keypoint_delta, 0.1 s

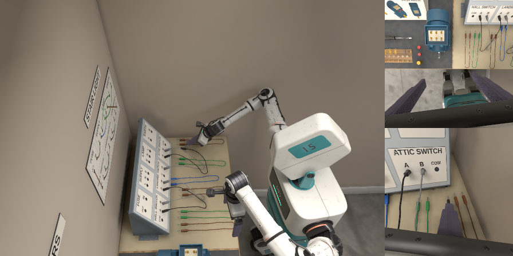R -52 1546 1195, -61 77 20, 31 0 95, 0. L 121 1198 562, 0 100 0, -17 0 99, 128. Base. Camera 2427, -2 76 65, 100 2 0

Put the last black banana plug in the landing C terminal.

R487521505492499477507499523 L500500500 B500500500
